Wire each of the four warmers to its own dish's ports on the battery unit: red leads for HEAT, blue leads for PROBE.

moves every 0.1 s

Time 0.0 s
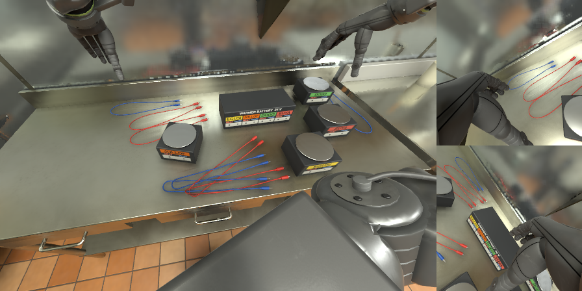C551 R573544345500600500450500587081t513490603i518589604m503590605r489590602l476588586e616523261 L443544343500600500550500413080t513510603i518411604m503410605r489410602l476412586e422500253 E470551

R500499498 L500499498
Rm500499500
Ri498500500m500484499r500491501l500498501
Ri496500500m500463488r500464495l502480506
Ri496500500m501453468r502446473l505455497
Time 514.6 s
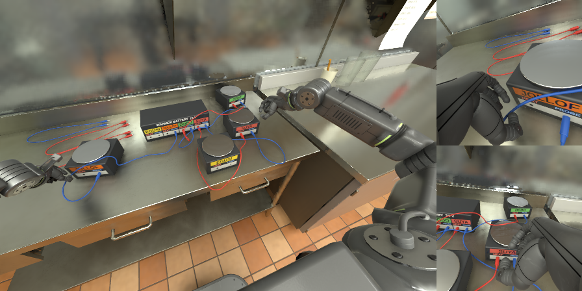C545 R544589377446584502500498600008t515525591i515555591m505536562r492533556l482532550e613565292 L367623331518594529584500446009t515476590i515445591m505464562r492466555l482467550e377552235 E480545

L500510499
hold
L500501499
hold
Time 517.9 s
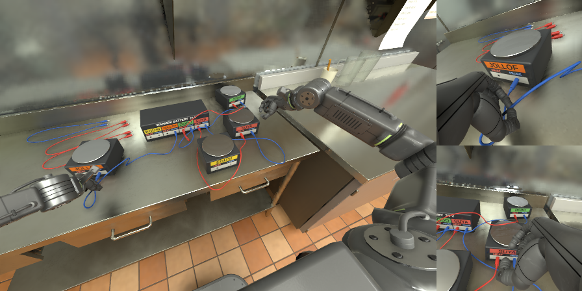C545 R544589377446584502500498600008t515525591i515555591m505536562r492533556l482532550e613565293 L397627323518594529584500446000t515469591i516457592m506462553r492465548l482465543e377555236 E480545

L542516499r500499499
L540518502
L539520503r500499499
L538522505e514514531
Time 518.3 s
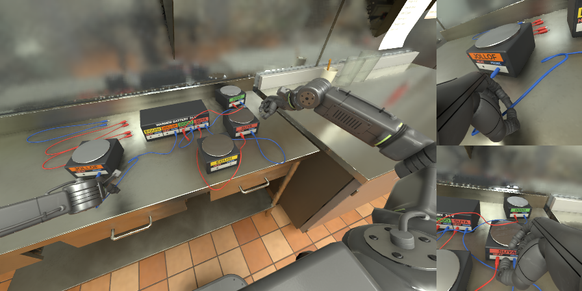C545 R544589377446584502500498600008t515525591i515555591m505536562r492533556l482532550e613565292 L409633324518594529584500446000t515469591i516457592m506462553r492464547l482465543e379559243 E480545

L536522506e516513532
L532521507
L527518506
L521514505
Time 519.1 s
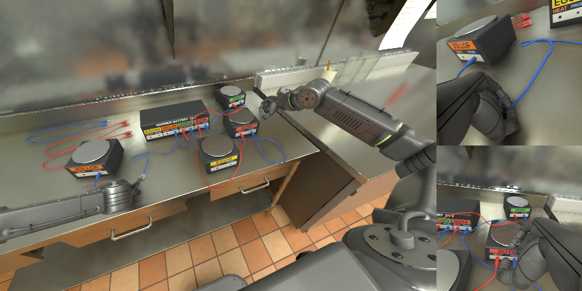C545 R544589377446584502500498600008t515525591i515555591m505536562r492533556l482532550e613565292 L422642327518594529584500446000t515469591i516457592m506462553r492464547l482465543e386565255 E480545

Lt500493497i501507496
Lt500494497i501506497
Lt500493497i501507496
Lt500494497i501505497r500500501l500500501
L499499499t500499499i500498499m500501503r500501503l501501503
Lt500505500i499491500m500500505r500502507l501502506
Lt500508500i499489500m500501507r500501505l500501504
Lt500508500i499490500m499501506
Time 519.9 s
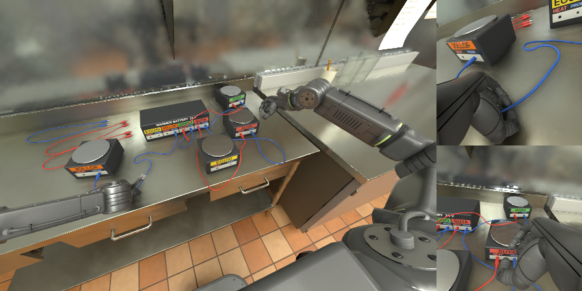C545 R544589377446584502500498600008t515525591i515555591m505536562r492533556l482532550e613565292 L422642327518594529584500446003t515472590i515449592m506463558r492466552l482467548e386565255 E480545

Lt499504500i499495500m499500505r500500502l500500501
Ll500501502
hold
L500499499i500501500r500500502
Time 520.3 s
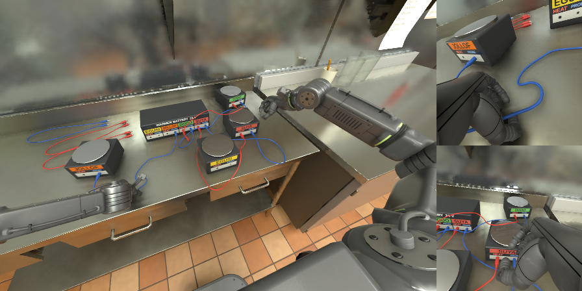C545 R544589377446584502500498600008t515525591i515555591m505536562r492533556l482532550e613565292 L422641327518594529584500446010t514476590i514444592m505463562r492466554l482467549e386565255 E480545

L500498499
L500490499
L500478499
L500467499e495480496
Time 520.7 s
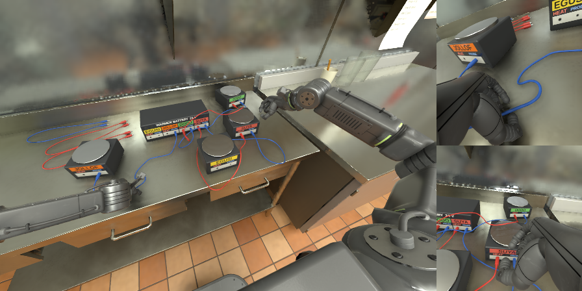C545 R544589377446584502500498600008t515525591i515555591m505536562r492533556l482532550e613565292 L422639327518594529584500446010t514476590i514444592m505463562r492466556l482468550e386564254 E480545

L500459499
L500458498
L500460498
L500469499
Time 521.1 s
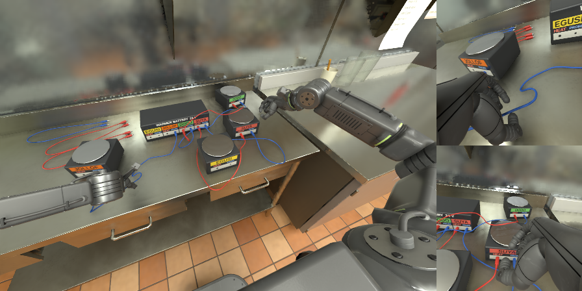C545 R544589377446584502500498600008t515525591i515555591m505536562r492533556l482532550e613565292 L422628327518594529584500446010t514476590i514444592m505463562r492466556l482468550e384557252 E480545

hold
L499491499
hold
hold
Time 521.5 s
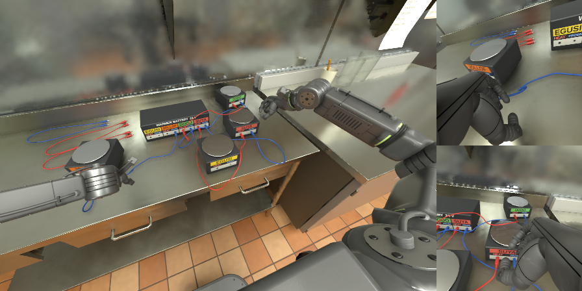C545 R544589377446584502500498600008t515525591i515555591m505536562r492533556l482532550e613565292 L422622327518594529584500446010t514476590i514444592m505463562r492466556l482468550e383555252 E480545

hold
hold
hold
hold
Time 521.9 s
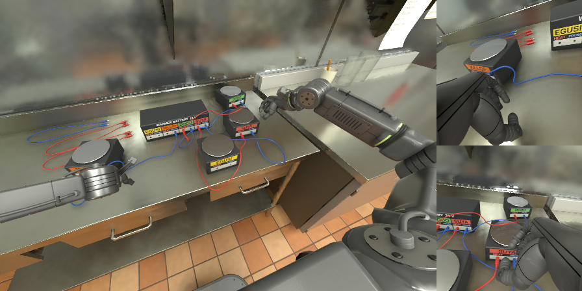C545 R544589377446584502500498600008t515525591i515555591m505536562r492533556l482532550e613565292 L422622327518594529584500446010t514476590i514444592m505463562r492466556l482468550e383555251 E480545

L499500499
hold
hold
L499487499
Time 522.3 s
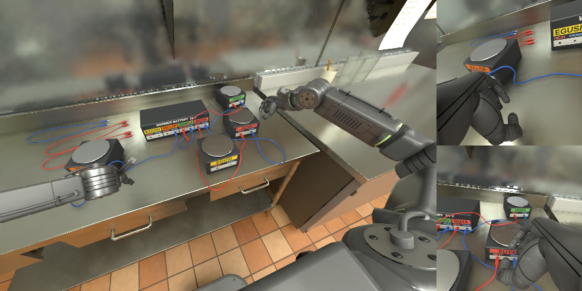C545 R544589377446584502500498600008t515525591i515555591m505536562r492533556l482532550e613565292 L422622327518594529584500446010t514476590i514444592m505463562r492466556l482468550e383555251 E480545

L497475499500499500500e498485496
L488462500500498500500
L478458500501496499500
L472462500501496499500
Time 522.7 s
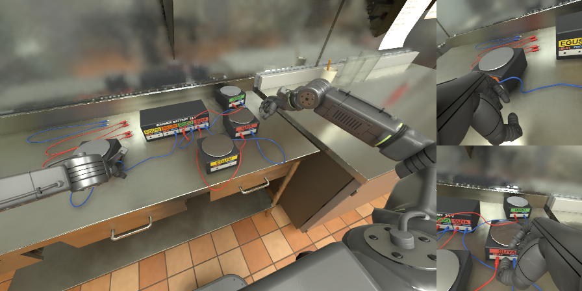C545 R544589377446584502500498600008t515525591i515555591m505536562r492533556l482532550e613565292 L419613327518594529585500448010t514476590i514444592m505463562r492466556l482468550e382550248 E480545

L472471500501496499500
L479482500
L488491500500498500500
hold
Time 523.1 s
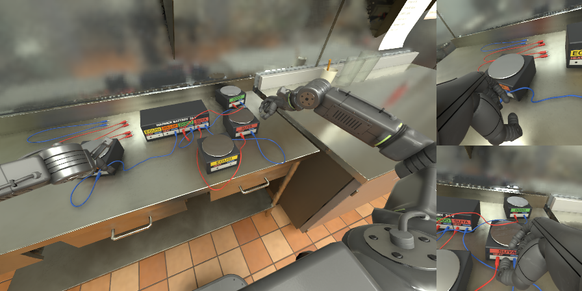C545 R544589377446584502500498600008t515525591i515555591m505536562r492533556l482532550e613565292 L412605328518594530587500451010t514476590i514444592m505463563r492466556l482468550e380548244 E480545

hold
hold
hold
B500502498
B500509491
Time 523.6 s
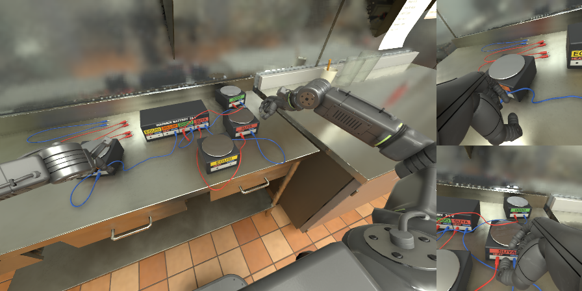C545 R544589377446584502500498600008t515525591i515555591m505536562r492533556l482532550e612565292 L412605328517594530587500451010t514476590i514444592m505463562r492466556l482468550e379548244 E480545

L499500498 B500518480
B499528469
B499537460
B500546452
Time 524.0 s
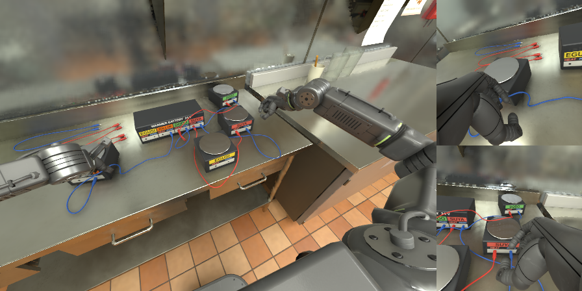C545 R543589377446584502500498600008t515525591i515555591m505536562r492533556l482532550e611565289 L411605327517594530587500451010t514476590i514444592m505463563r492466556l482468550e377548244 E480545

B501553444
B501559437
B501563432
B502567428
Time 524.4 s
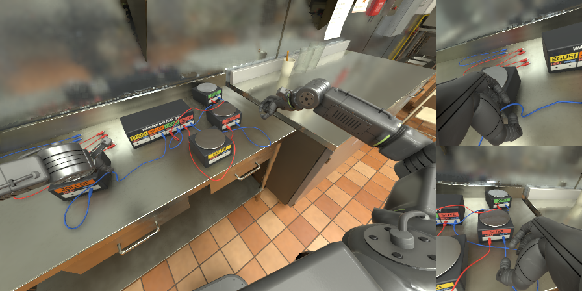C545 R544589377446584502500498600008t515525591i515555591m505536562r492533556l482532550e611565288 L411605328517594530587500451010t514476590i514444592m505463562r492466556l482468550e377548246 E480545

B502569426
B502570425
B502569426
B502566429
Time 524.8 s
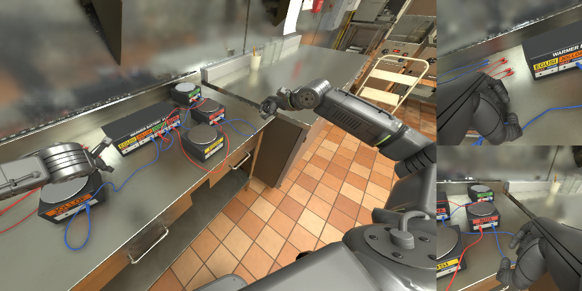C545 R544589378446584502500498600008t515525591i515555591m505536562r492533556l482532550e613565293 L412605328517594531587500451010t514476590i514444592m505463562r492466556l482468550e380548244 E480545

B501562433
B501557439
B501551445
B500544453
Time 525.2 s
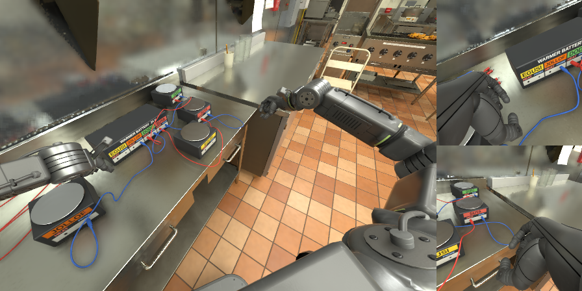C545 R544589378446584502500498600008t515525591i515555591m505536562r492533556l482532550e613565293 L412605328517594531587500451010t514476590i514444592m505463562r492466556l482468550e380548244 E480545

B500535462
B500526472
B500516483
B499507493
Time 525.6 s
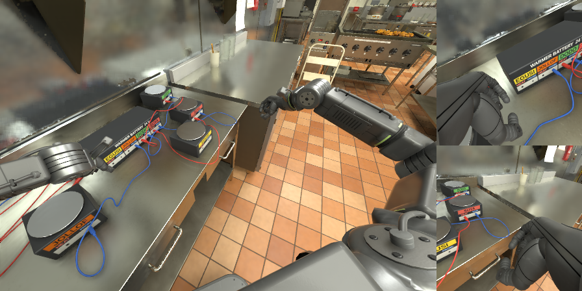C545 R544589377446584502500498600008t515525591i515555591m505536562r492533556l482532550e614565293 L412605328518594531587500451010t514476590i514444592m505463562r492466556l482468550e381548244 E480545

hold
hold
hold
hold
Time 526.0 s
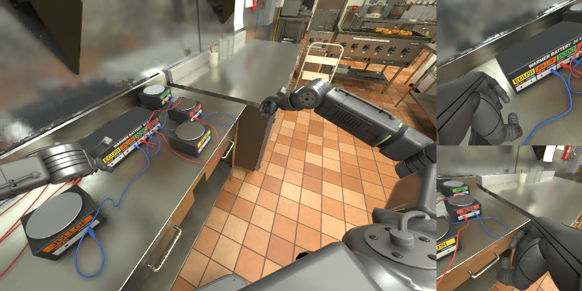C545 R544589377446584502500498600008t515525591i515555591m505536562r492533556l482532550e612565292 L412605328517594530587500451010t514476590i514444592m505463563r492466556l482468550e379548243 E480545

hold
hold
hold
hold
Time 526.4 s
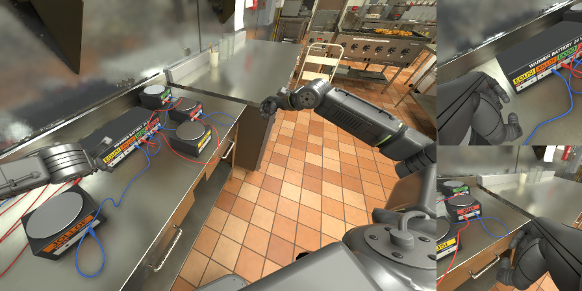C545 R544589377446584502500498600008t515525591i515555591m505536562r492533556l482532550e613565292 L412605328517594530587500451010t514476590i514444592m505463563r492466556l482468550e380548244 E480545

L483493501501497500500
L464488504501494499500
L441486506502491499500
L425488508503488499500e493499479
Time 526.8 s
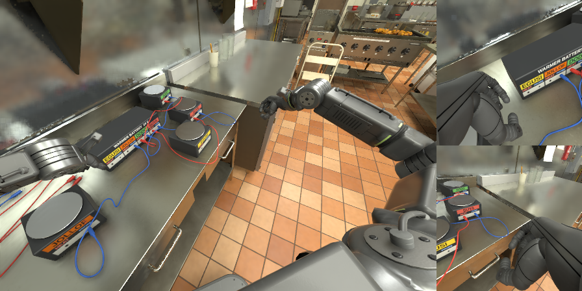C545 R544589377446584502500498600008t515525591i515555591m505536562r492533556l482532550e613565292 L403603329516593532589500455010t514476590i514444592m505463563r492466556l482468550e378548240 E480545

L414493509504486499500e495500484
L410496510504485499500
L408498510504485499500
L408500510504485500500
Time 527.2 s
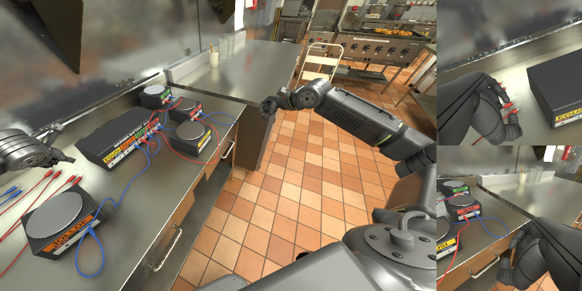C545 R544589377446584502500498600008t515525591i515555591m505536562r492533556l482532550e613565292 L376601333513592537595499469010t514476590i514444592m505463563r492466556l482468550e377548236 E480545

L409508510504485500500
L413519510504486501500e506514523
L420536509504487501500e510519530
L431551508504488501500
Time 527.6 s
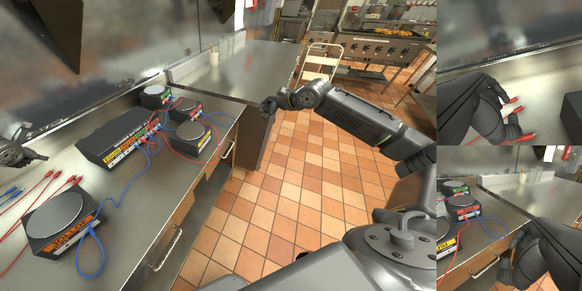C545 R544589377446584502500498600008t515525591i515555591m505536562r492533556l482532550e613565292 L348606338508590542599499484010t514476590i514444592m505463563r492466556l482468550e378552241 E480545

L448562506503491501500
L465565504503493502500
L481559502
L492548500
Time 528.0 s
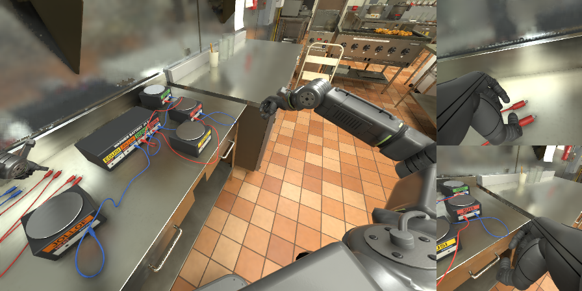C545 R544589377446584502500498600008t515525591i515555591m505536562r492533556l482532550e613565292 L335623340505589545600499492010t514476590i514444592m505463563r492466556l482468550e384563251 E480545

L498531500
hold
L501506499
L501502499500500500500
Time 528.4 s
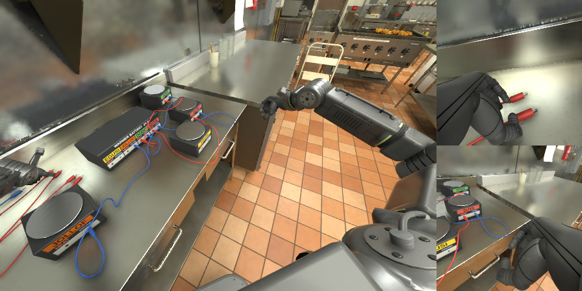C545 R544589377446584502500498600008t515525591i515555591m505536562r492533556l482532550e613565292 L333633340503589546600500493010t514476590i514444592m505463563r492466556l482468550e386568254 E480545

hold
hold
hold
L502504502500495500500
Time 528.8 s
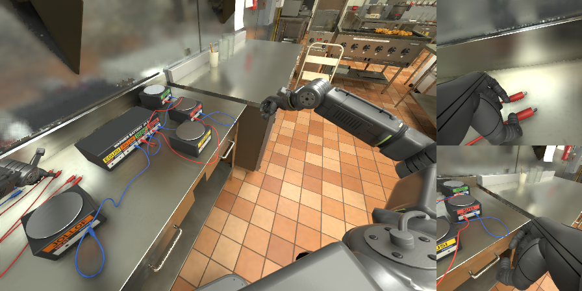C545 R544589377446584502500498600008t515525591i515555591m505536562r492533556l482532550e613565292 L333633340503589546600500493010t514476590i514444592m505463563r492466556l482468550e386568254 E480545

L503510505500490500500
L503517506500488500500
L503520506500490500500
L503519503
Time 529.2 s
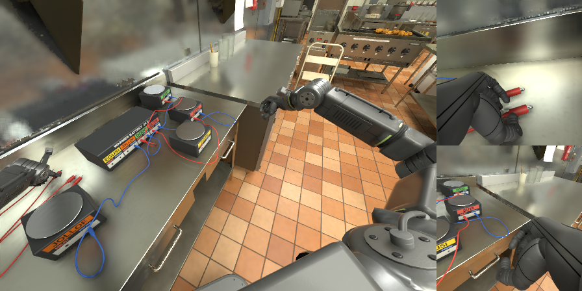C545 R544589377446584502500498600008t515525591i515555591m505536562r492533556l482532550e613565292 L334638342499589546600499504010t514476590i514444592m505463563r492466556l482468550e391572260 E480545

L502516500
L501510498
hold
hold
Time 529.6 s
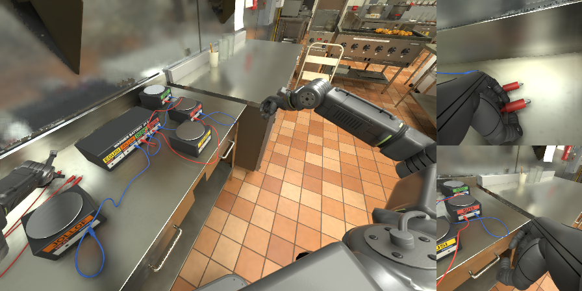C545 R544589377446584502500498600008t515525591i515555591m505536562r492533556l482532550e613565292 L334642343498589546600500505010t514476590i514445591m505463563r492466556l482468550e395576263 E480545

hold
hold
hold
L501500498t500496500i500505500
L501499499
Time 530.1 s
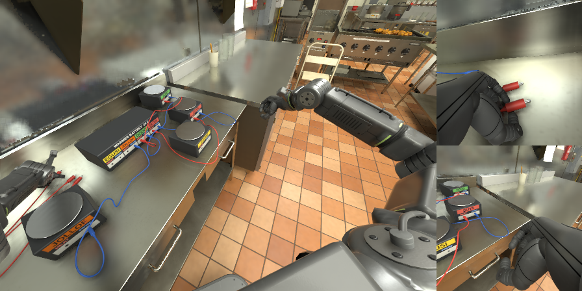C545 R544589377446584502500498600008t515525591i515555591m505536562r492533556l482532550e613565292 L333642343498589546600500506009t514476590i515445591m505463563r492466556l482468550e395576264 E480545

hold
Lt500498500i501505500
L501496498t500498500
L501493498t500500499i500502499
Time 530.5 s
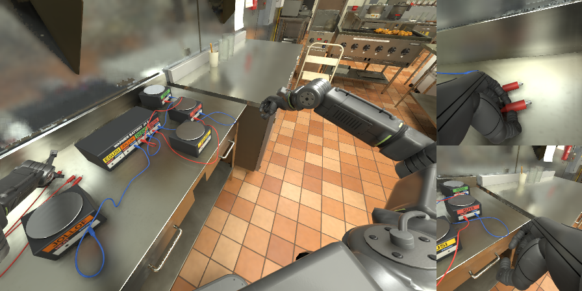C545 R544589377446584502500498600008t515525591i515555591m505536562r492533556l482532550e613565292 L334641343498589545600500505003t515473591i515450592m505463563r492466556l482468550e395576263 E480545

L501486498t501496498i501506497m500500498r500500498l501499499
L500479498m500500497l501500498
L501473497t500496499i500504499r500500497e486479492
L501469497i500503499m500500497l500500498e486477492
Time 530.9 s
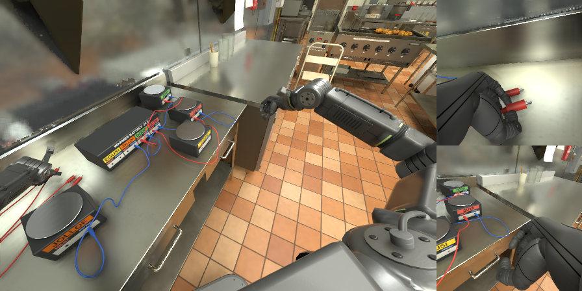C545 R544589377446584502500498600008t515525591i515555591m505536562r492533556l482532550e613565292 L334637343497589546600500506003t515473590i516452591m505463560r492466554l483467548e392572261 E480545

L501476497r500500498l500500498
Lm500500497r500500498
hold
Lm500500497r500500498l500499499
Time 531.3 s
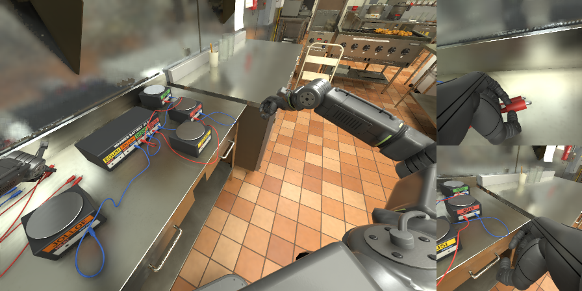C545 R544589377446584502500498600008t515525591i515555591m505536562r492533556l482532550e613565292 L334631343497589546600500506003t515473590i515451592m505463557r492466552l482467546e389567259 E480545

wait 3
Lr499499499l500499499
L501498498
hold
hold
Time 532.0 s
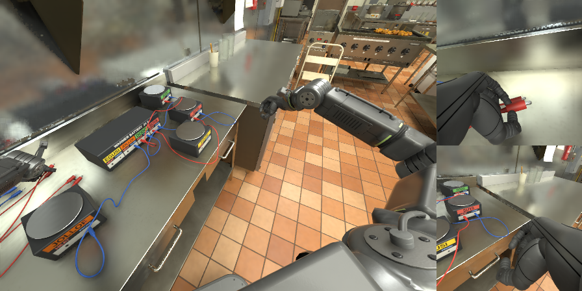C545 R544589377446584502500498600008t515525591i515555591m505536562r492533556l482532550e613565292 L334630343498589546600500505003t515473590i515451592m505463555r491465549l482465545e389567258 E480545

hold
L502485493506499501500
L503469487512498503500
L504451478519497504500
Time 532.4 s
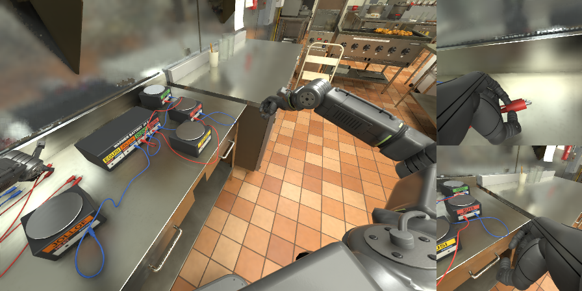C545 R544589377446584502500498600008t515525591i515555591m505536562r492533556l482532550e613565292 L334628342497588548600500506003t515473590i515451592m505463555r491465549l482465545e386564254 E480545

L504438473524497505500t501496498i501504498r500499499
L505428470525496506500t501495497i501505497m500499499l500500499e474475437
L505424470524496507500t501494497i501506497r500499498
L506422470521496508500t500493497i501507496m500499498l500500499
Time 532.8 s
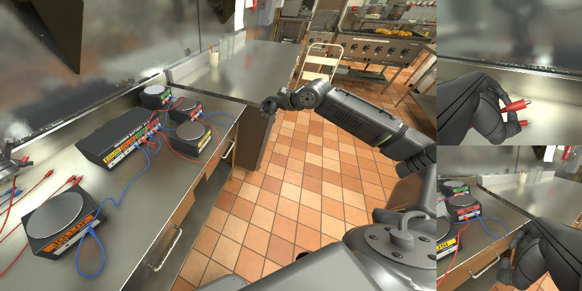C545 R544589377446584502500498600008t515525591i515555591m505536562r492533556l482532550e613565292 L335606334488572569599505512003t515473590i515452591m505462554r491464548l482465544e377556235 E480545

L505422471519496509500
L505420471517497510500t501492497i502508496
L504420471516497510500e497490460
L504420471516498511500e499491463
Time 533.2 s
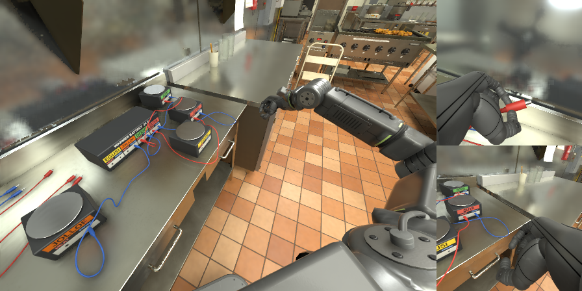C545 R544589377446584502500498600008t515525591i515555591m505536562r492533556l482532550e613565292 L336581325479556580598512517003t515472590i516452591m505462553r491464547l481465543e374553219 E480545

L504420471516498511500e500493467
L504420472517499511500e502494469
L504420473518500511500
L504420474517501510500
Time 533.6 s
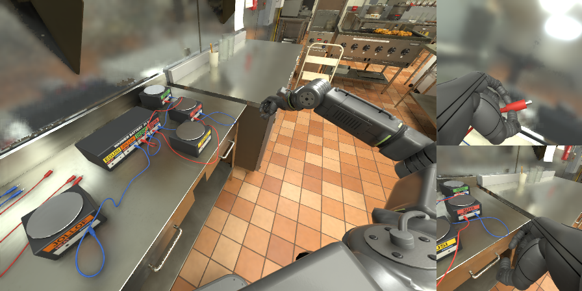C545 R544589377446584502500498600008t515525591i515555591m505536562r492533556l482532550e613565293 L337559318473540587596519521003t515472590i517452591m505462553r491464547l481465543e374550209 E480545

L504420474516501509500
L503419474513501507500
L503419475511501506500
L503419476509501504500
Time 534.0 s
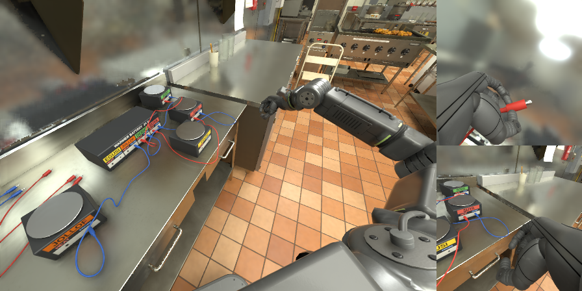C545 R544589377446584502500498600008t515525591i515555591m505536562r492533556l482532550e613565293 L338530310471522593594524524003t515472590i517452591m505462553r491464547l481465543e375549203 E480545

L504419476508501502500
L504419477509501500500
L504418477512501499500
L504419478515502498500e501480511
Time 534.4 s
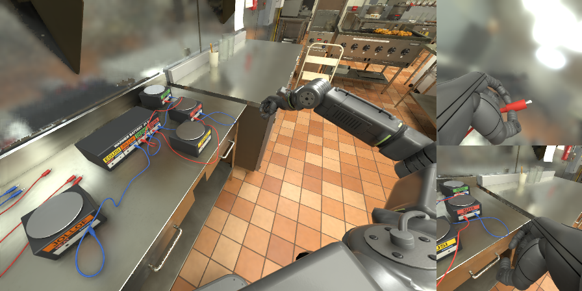C545 R544589377446584502500498600008t515525591i515555591m505536562r492533556l482532550e613565293 L338504303472513595594523525003t515472590i517452591m505462553r491464547l481465543e375546204 E480545

L504419479518502498500e502478511
L504420480521502498500
L503420481523502498500
L503421482524503498500
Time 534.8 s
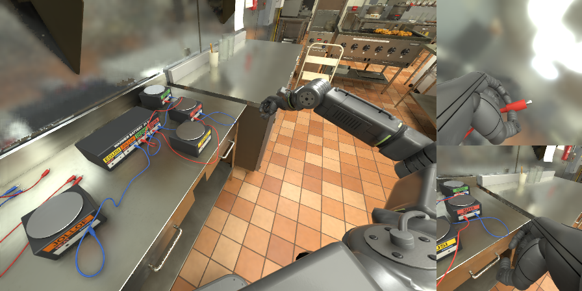C545 R544589377446584502500498600008t515525591i515555591m505536562r492533556l482532550e613565293 L339478297475494596595514526003t515472590i517452591m505462553r491464547l481465543e376539208 E480545

L503421483524503498500
L503421484523503498500t502491496e508468526
L503420485522502498500e512463527
L503419486520502498500e517457529
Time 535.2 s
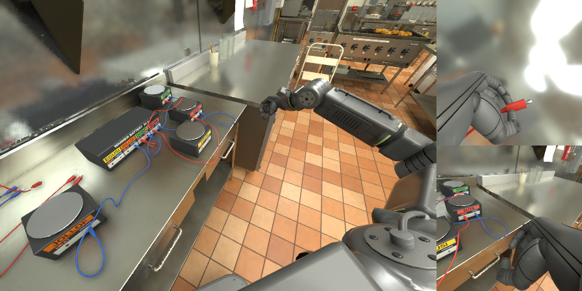C545 R544589377446584502500498600008t515525591i515555591m505536562r492533556l482532550e613565293 L340453292477471593597505525002t515472590i517452591m505462553r491464547l481465543e378529216 E480545

L503419487518501498500e523453532
L503423489514501498500e530450531
L503430492511500499500
L502442494507500499500
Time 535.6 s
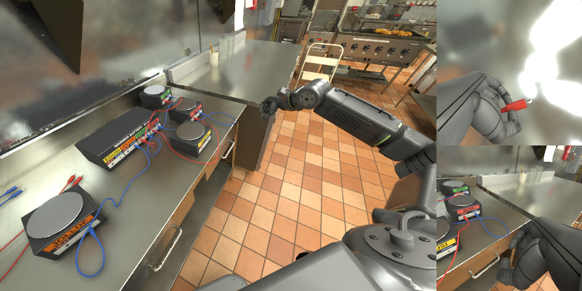C545 R544589377446584502500498600008t515525591i515555591m505536562r492533556l482532550e613565293 L340428289479457588597499523002t516472590i517452591m505462553r491464547l481465543e386514225 E480545

L502456495505500500500
L501473496
L500486497502499500500
hold
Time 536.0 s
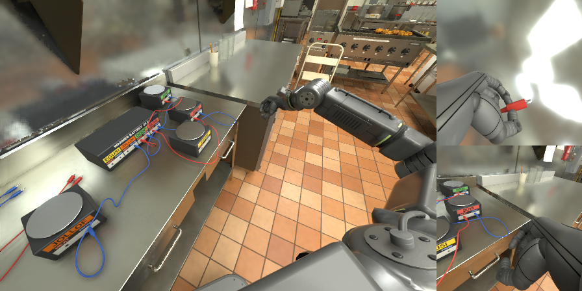C545 R544589377446584502500498600008t515525591i515555591m505536562r492533556l482532550e612565293 L341417288479453586597498523002t516472590i517452591m505462553r491464547l481465543e395504230 E480545

Lt501494497i499505498l500499499
Lt501496498i499503499
Lm500500501l501500500
Lr500500501l501501501
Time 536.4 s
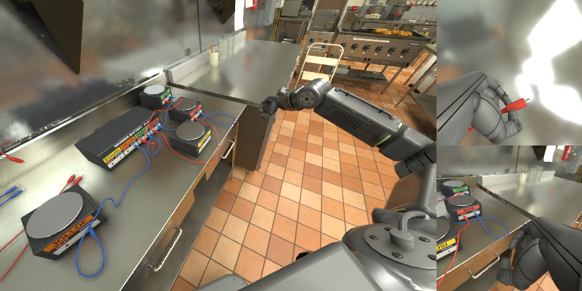C545 R544589377446584502500498600008t515525591i515555591m505536562r492533556l482532550e613565293 L341416288478453585597498523003t516472590i515451592m505462553r491464547l481465543e395503231 E480545

Lm500501502 B501500505
B502501515
B503501528
B504501539
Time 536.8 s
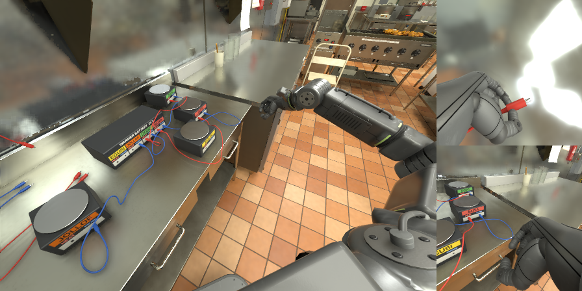C545 R544589377446584502500498600008t515525591i515555591m505536562r492533556l482532550e612565293 L341416288478453585597498524002t516472590i515451592m505463555r491464548l482465544e395503231 E480545

B505502550
B506503559
B507503566
Lt500497499l500500501 B508503572
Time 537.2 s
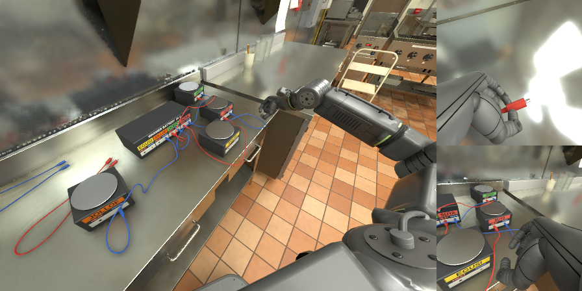C545 R544589377446584502500498600008t515525591i515555591m505536562r492533556l482532550e613565293 L340416288478453585597498524002t516472590i515451592m505463555r491464548l482465544e395503231 E480545

L500500498 B508503576
B508503579
B508504579
B508504577
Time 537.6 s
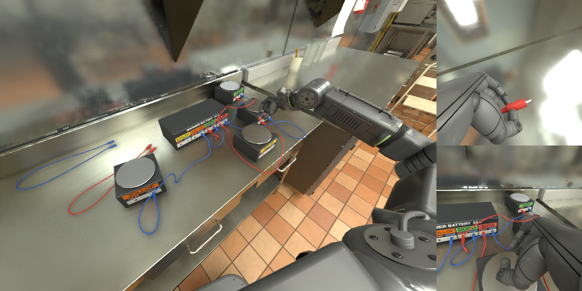C545 R544589377446584502500498600008t515525591i515555591m505536562r492533556l482532550e613565292 L341416288478453585597498524003t516473590i515451592m505463555r491464548l482465544e395504230 E480545

B508503573
B508502568
B507502561
B505502552
